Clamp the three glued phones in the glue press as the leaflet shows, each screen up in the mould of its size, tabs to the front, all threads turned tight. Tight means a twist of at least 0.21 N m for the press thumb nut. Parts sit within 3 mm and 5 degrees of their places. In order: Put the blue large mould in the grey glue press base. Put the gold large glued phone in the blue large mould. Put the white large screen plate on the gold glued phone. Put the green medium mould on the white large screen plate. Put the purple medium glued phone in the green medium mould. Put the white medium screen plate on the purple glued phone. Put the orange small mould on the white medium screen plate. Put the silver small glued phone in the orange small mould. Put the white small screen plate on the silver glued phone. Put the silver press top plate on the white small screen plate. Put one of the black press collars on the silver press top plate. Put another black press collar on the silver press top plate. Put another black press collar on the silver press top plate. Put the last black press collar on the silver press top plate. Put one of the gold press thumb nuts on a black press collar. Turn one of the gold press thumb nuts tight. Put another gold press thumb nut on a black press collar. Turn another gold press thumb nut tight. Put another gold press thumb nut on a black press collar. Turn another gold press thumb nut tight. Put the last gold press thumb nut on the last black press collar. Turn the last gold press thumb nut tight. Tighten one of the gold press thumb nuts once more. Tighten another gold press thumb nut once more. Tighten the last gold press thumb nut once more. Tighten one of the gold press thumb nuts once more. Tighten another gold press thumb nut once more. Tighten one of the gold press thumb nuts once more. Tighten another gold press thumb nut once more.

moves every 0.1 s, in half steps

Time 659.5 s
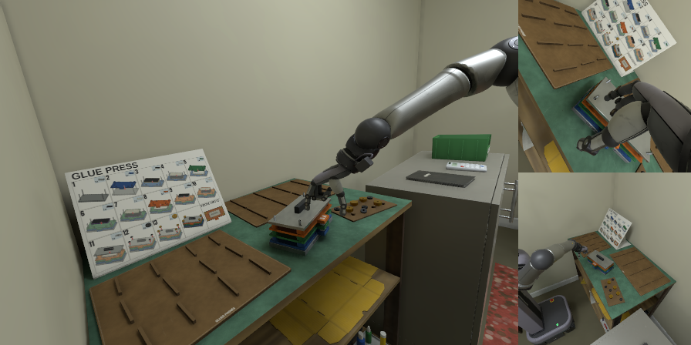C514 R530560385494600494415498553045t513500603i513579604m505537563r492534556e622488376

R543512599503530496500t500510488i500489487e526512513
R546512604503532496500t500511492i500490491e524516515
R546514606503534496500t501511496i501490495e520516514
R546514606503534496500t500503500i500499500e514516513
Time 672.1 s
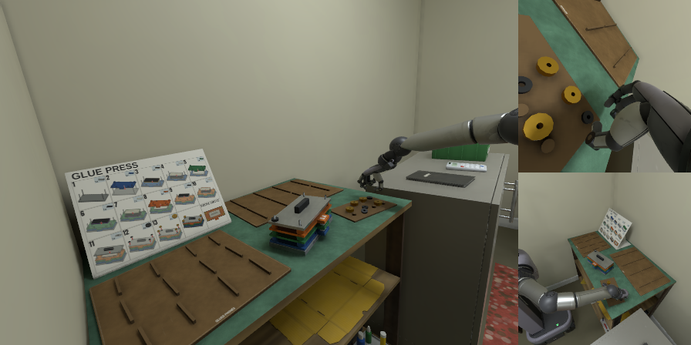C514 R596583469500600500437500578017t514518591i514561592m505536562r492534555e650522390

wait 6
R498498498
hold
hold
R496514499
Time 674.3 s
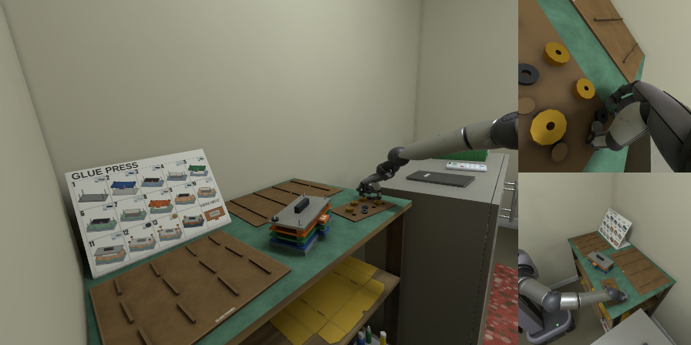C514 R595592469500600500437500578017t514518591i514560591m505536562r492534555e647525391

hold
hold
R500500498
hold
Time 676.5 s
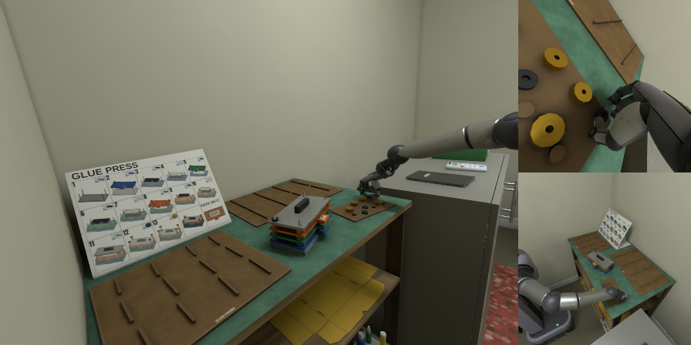C514 R594589469500600500438500578007t515525590i515553591m505537559r492534552e648525391

R426442470m500500497r500500498
R398448459t500503499r500500498
R384456454
R380460454m500500498r500501498
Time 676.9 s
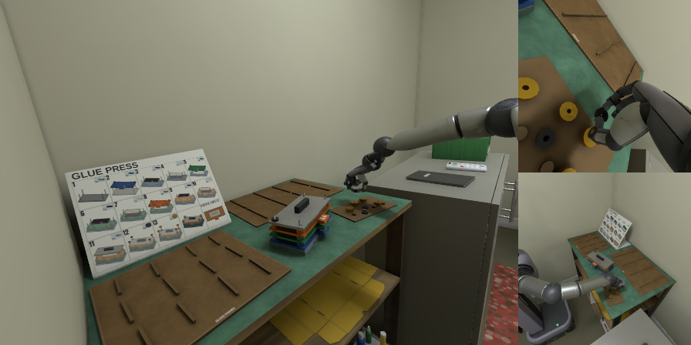C514 R577580462500600500438500578007t515525590i515553592m505536556r492534550e642517391

R379460451e433462502
R377460451
R379460451
R379462451
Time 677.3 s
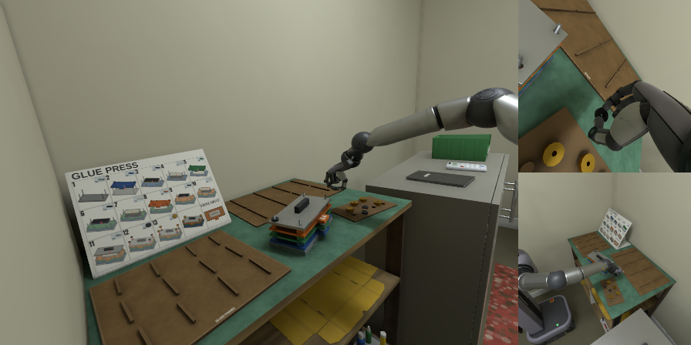C514 R555573454500600500438500578007t515525590i515553592m505537555r492535549e629510391

R379462451
R381462452
R385464452
R402470460e429500487
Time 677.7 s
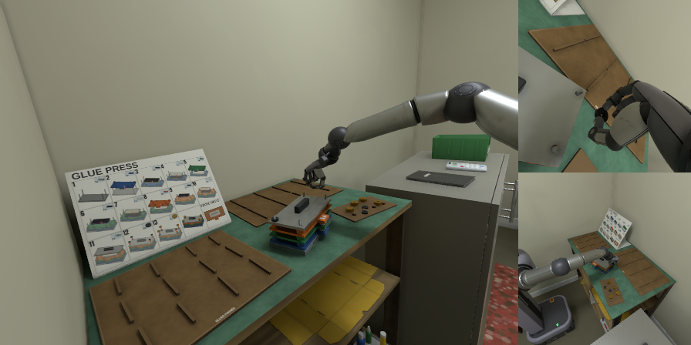C514 R534567446500600500438500578007t515525590i515553592m505537555r492535549e613506388

R425478468e447504490
R455486480e469504494
Re485500495
hold
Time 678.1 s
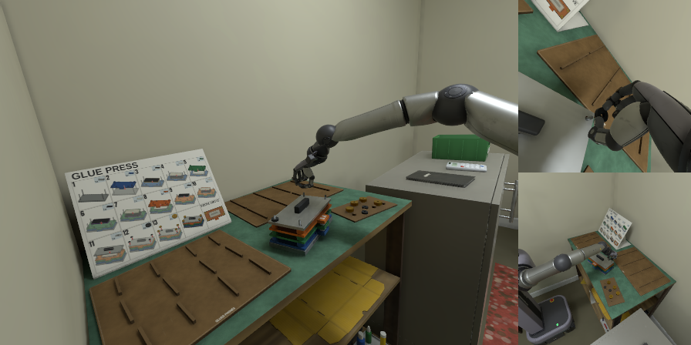C514 R527565442500600500438500578007t515525590i515553592m505537555r492535549e605506387

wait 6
R500496498
hold
hold
hold
R498500498
R498504498
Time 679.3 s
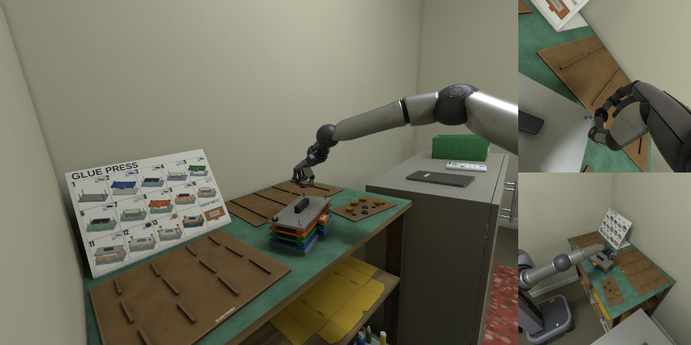C514 R527565443500600500438500578007t515525590i515553592m505537555r492535549e605506387

R499508496498500500500
R499512496
R499512496498500500500
R501512496498500500500t499503500i501495498m500501499r500501499
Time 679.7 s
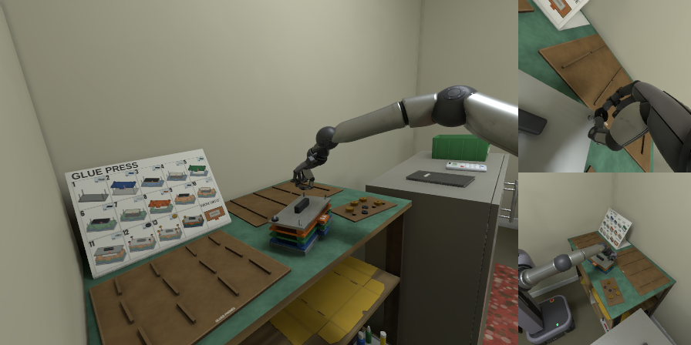C514 R527567442500600499438501578007t515525590i515553592m505537555r492535549e605507387

R501510496
R500510498
R498510498
R498510498
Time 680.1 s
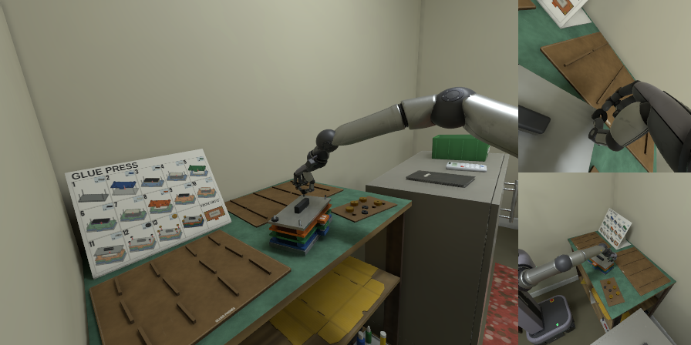C514 R527569442500600498437502578008t514524591i515551591m505537554r492536548e604508388

R500510498
R501512496
R501512496
R501512496
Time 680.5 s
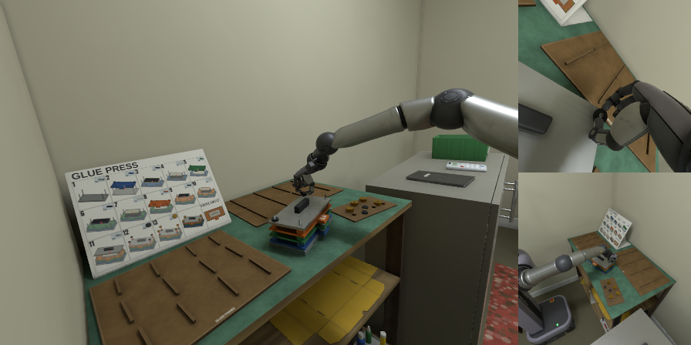C514 R527571442500600498438502578008t514524591i515552591m505537554r492536548e604509388

R500492498
hold
hold
hold
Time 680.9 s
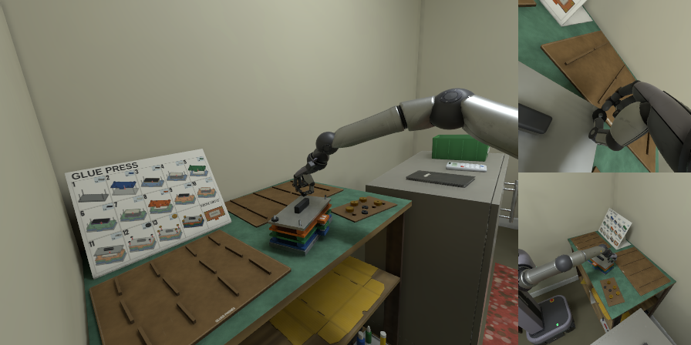C514 R527571442500600498438502578008t514524591i515552591m505537554r492536548e604509388

hold
hold
R499496496500500502500t501504498
R499494496495500503500
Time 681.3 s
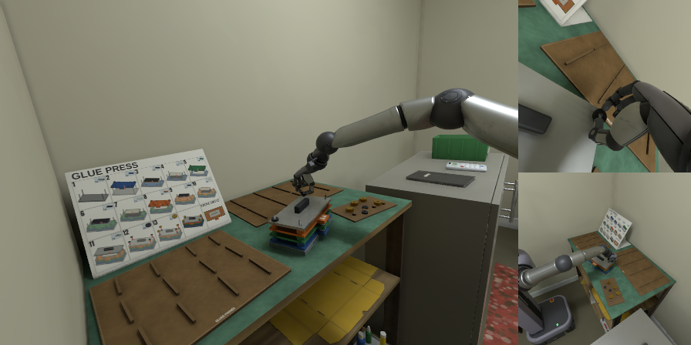C514 R527570442500600498438502578008t514524591i515552591m505537554r492536548e604508388

R501494496493500503500
R500494498491500502500
R500492498491500502500
R498492498491500504500
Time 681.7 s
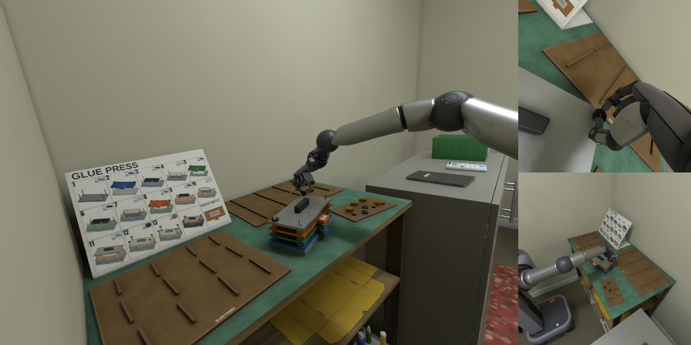C514 R526570442498600492437505578008t514524591i515552591m505537554r492536548e605510389

R498492498491500504500
R498492498491500504500
R500492498491500504500
R500492498491500504500
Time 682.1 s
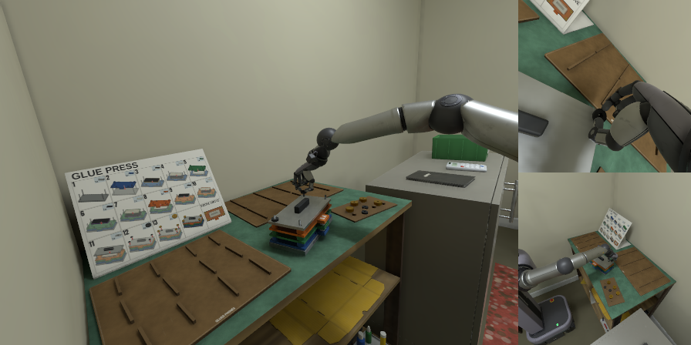C514 R526569442495599487437507577008t514524591i515552591m505537554r492536548e605511389

R500492498491500502500
R500494498491500502500
R498494498493500503500
hold
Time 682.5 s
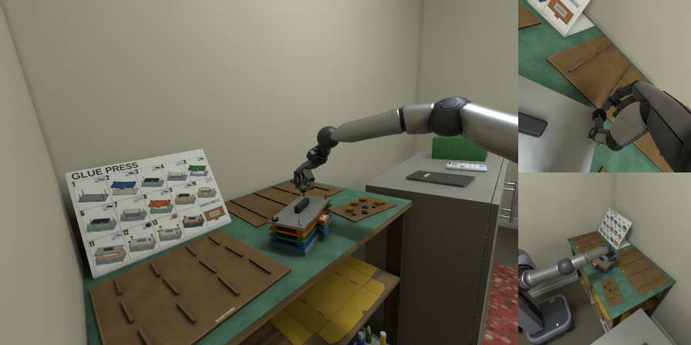C514 R526568442494598482437510577008t514524591i515552591m505537554r492536548e606513390

R500500498
R500504498
R500506498i500497499
R498508498
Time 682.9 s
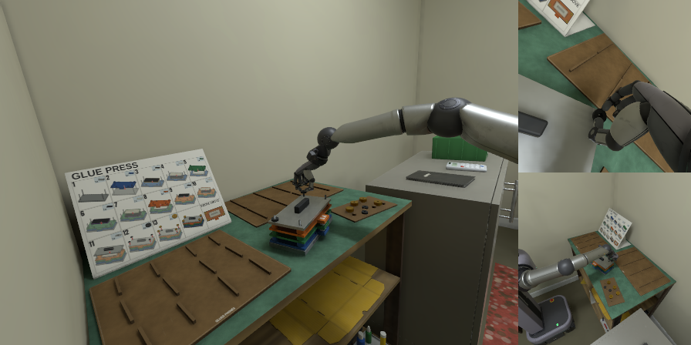C514 R526569442493598481437510577008t514524591i515552591m505537554r492536548e606513390

R498508498
R498510498t501505498i501496499
R501510496
R501510496
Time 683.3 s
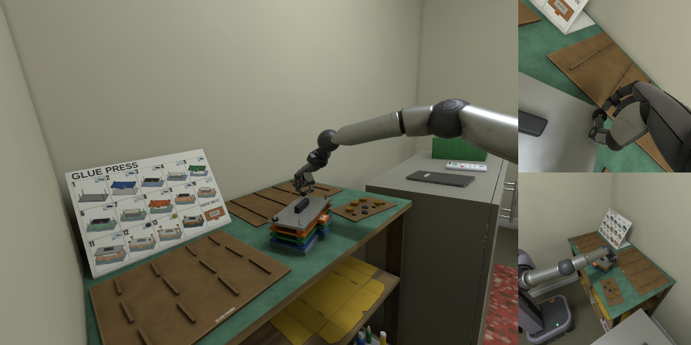C514 R526570442493598482437510577007t514525591i515552592m505537554r492536548e605514390

R498496498
hold
hold
hold
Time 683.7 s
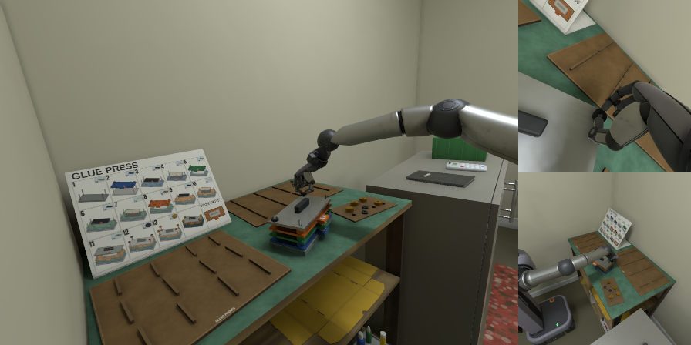C514 R526570442493598481437510577007t514525591i515552592m505537554r492536548e605514390

hold
hold
R499498496500500502500
R499500496499500504500
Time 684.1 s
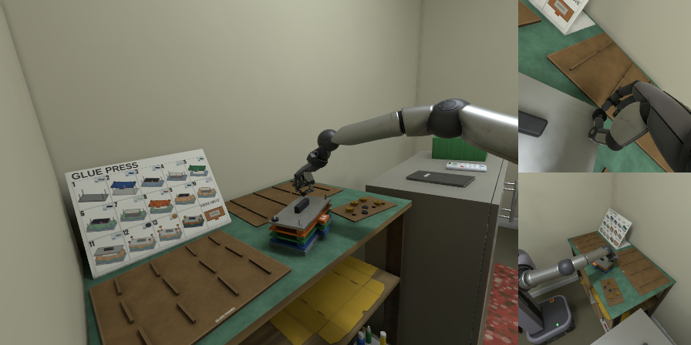C514 R526570442493598481437510577007t514525591i515552592m505537554r492536548e605514390

R501500496499500506500
R501500496501500508500
R501500496501500508500
R501500496499500508500
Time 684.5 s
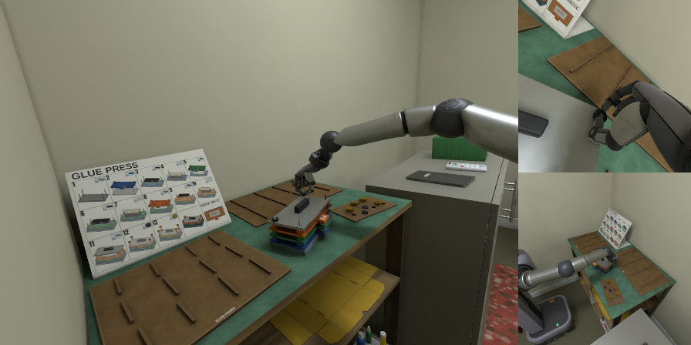C514 R526571442489598481437508577007t515525591i515552592m505537554r492536548e608514391

R501500496499500506500
R501502496499500506500
R501500496501500508500
R500500498501500508500
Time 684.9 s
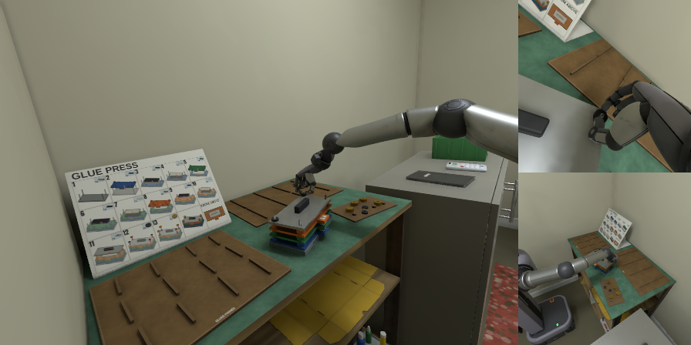C514 R526571442485597480436505577007t515525591i515552592m505537554r492536548e610514392

R500500498499500508500
R500500498499500506500i500495497
R501500496499500508500
hold
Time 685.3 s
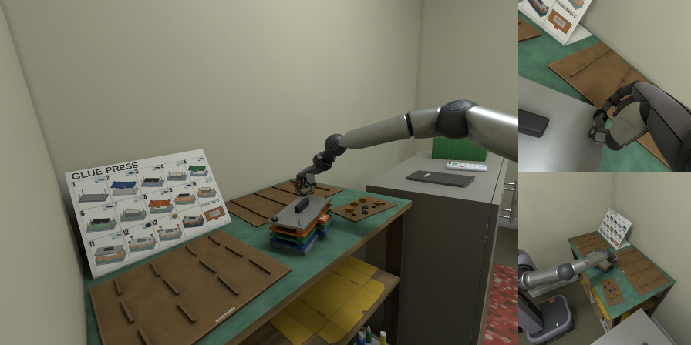C514 R526571442480596480436503577007t515525591i515552592m505537554r492536548e612515392

R501500496499502506500
hold
hold
hold
Rt500503498i501496498
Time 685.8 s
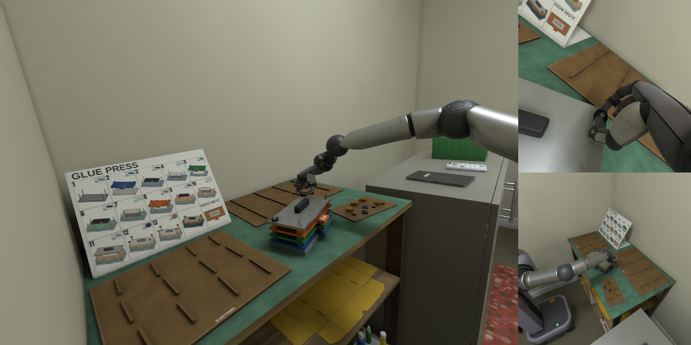C514 R526572442478595479437502577007t515525591i515552592m505537554r492536548e613515392

Rt500501500i500499500
Rt500499500i500501500
Rt500497500i500502500
Rt500496500i500504500
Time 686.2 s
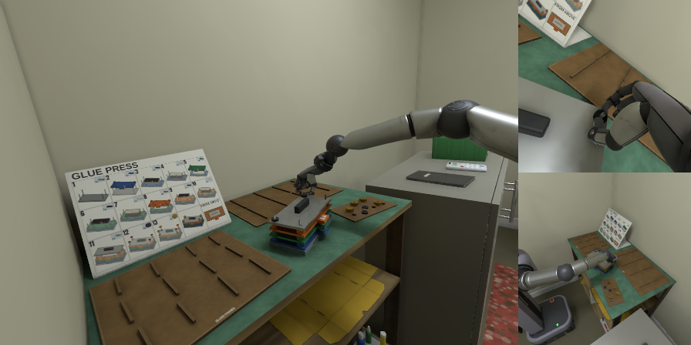C514 R526572442478595479437502577009t515524591i515553592m505537554r492536548e613515392

Rt499493501i499507500m500500501r500500501
Rt499496500m500499504r500499504
Rm500499506r500498505
Rm500499506r500498505
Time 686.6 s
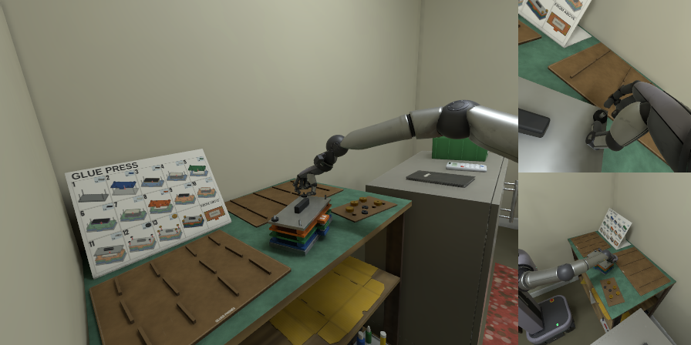C514 R526572442478595479437502577017t514519591i514560592m505536558r492534552e613515392

Rm500500504r500499504
R500494498m500500503
R502478498
R509464498502500498500
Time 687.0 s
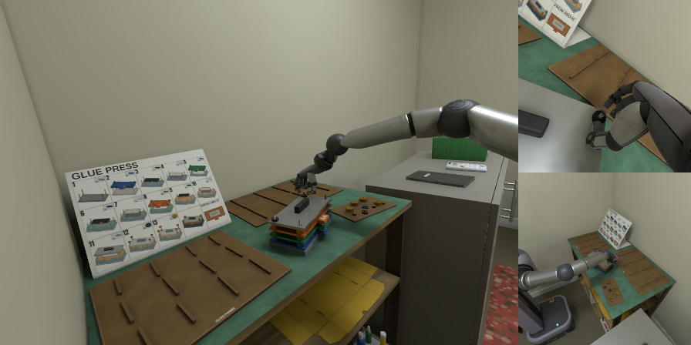C514 R526570442478595479437502577017t514519591i514560592m505536562r492534555e613515392

R538464495505502495500
R571478491508504489500
R598500489511504486500
R606520489513506486500e582470487
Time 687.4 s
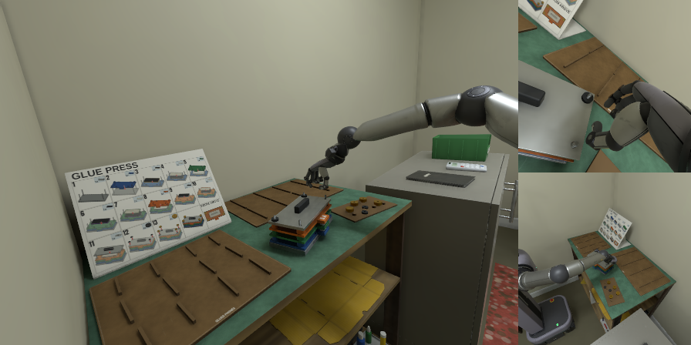C514 R539567441483597485438501579017t514519591i514560592m505536562r492534555e621508390

R608534489513506486500
R606540489513506486500
R604544487511506484500
R602544486511504484500
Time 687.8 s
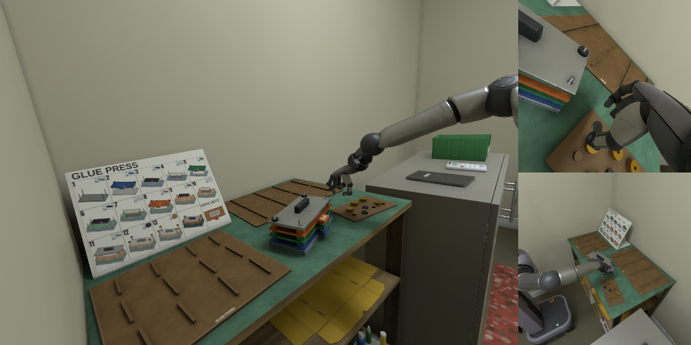C514 R558575440491599493442500581017t514519591i514560592m505536562r492534555e635504387

R598542488511504486500e559494480
R591540490508504487500e554500483
R572532493506504489500e541502487
R552522493506504491500e528502491
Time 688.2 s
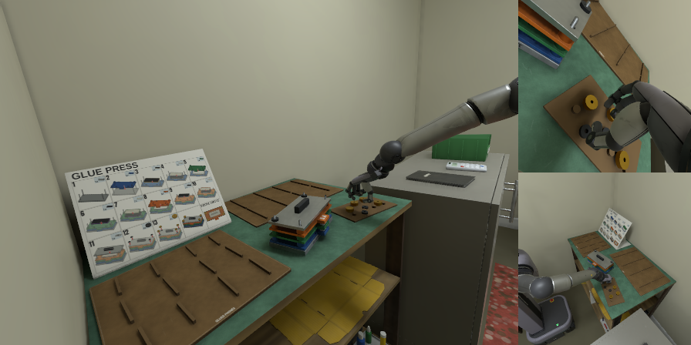C514 R574581439498600499444500583017t514519591i514560592m505536562r492534555e644504384

R527512495
hold
hold
hold
R501516496
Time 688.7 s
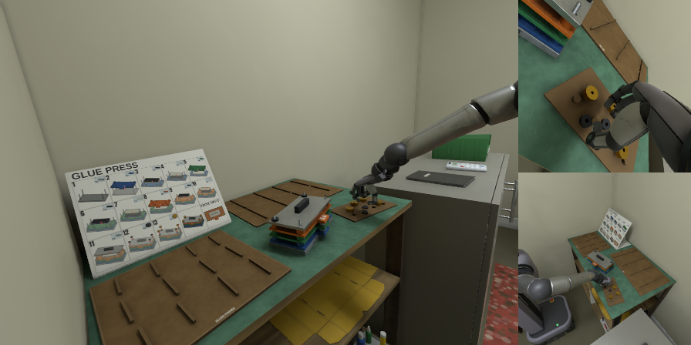C514 R577583439500600500444500583017t514519591i514560592m505536562r492534555e646504384

R503532494
R503538492
R501534494
R501528496
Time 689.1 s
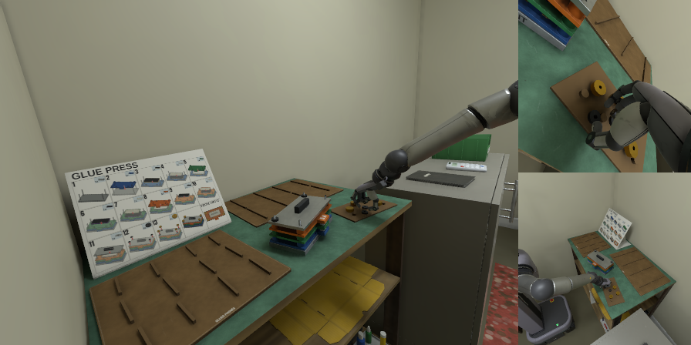C514 R577589438500600500444500583017t514519591i514560592m505536562r492534555e645505385

R498522498
hold
hold
R500500498
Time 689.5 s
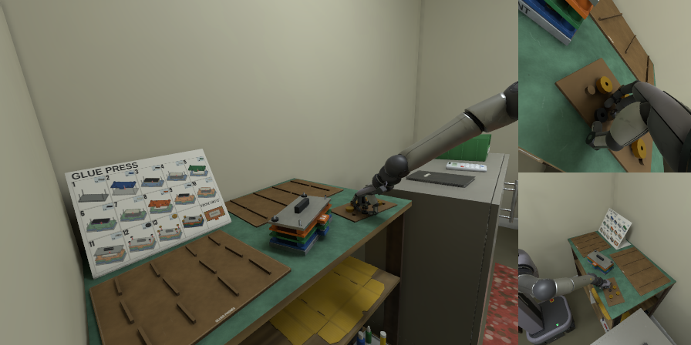C514 R577592438500600500444500583017t514519591i514560592m505536562r492534555e644507386

hold
hold
Rt501504500i501495500
Rt501505500
Ri501495500
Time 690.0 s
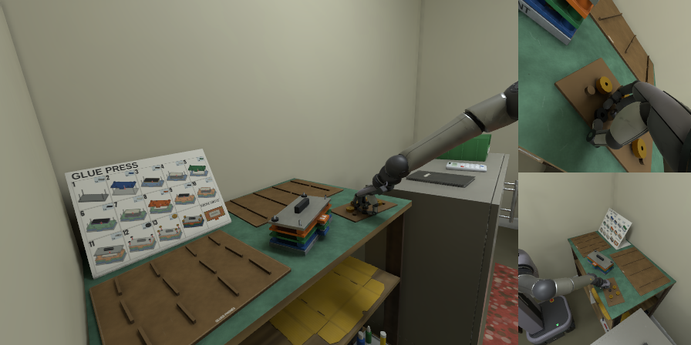C514 R577592438500600500444500583011t514522591i515556592m505536562r492534555e644507386

Ri500495500
Rt500502500i500495500
Ri501495500
Rt499499499i500498499
